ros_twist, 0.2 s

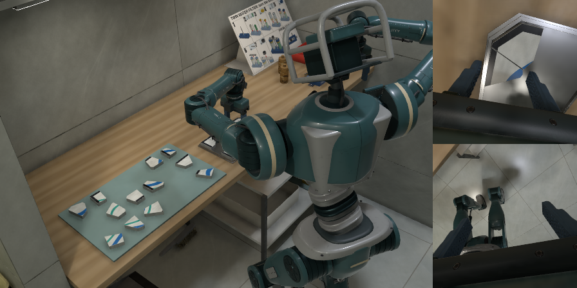R 293 -253 265, 0 0 -100, 0 -100 0, 110. L 562 67 25, 0 0 -100, -90 -44 0, 71. Base. Camera -832 646 1033, 76 -27 -59, -37 -93 -6

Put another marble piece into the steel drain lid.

right_twist: {linear: {x: 0.000, y: 0.000, z: 0.000}, angular: {x: 0.00, y: 0.00, z: 0.00}}
right_gripper: {position: 0.110}
left_twist: {linear: {x: 0.000, y: 0.000, z: 0.014}, angular: {x: 0.00, y: 0.00, z: 0.00}}
left_gripper: {position: 0.071}
cmd_vel: {linear: {x: 0.000, y: 0.000}, angular: {z: 0.00}}
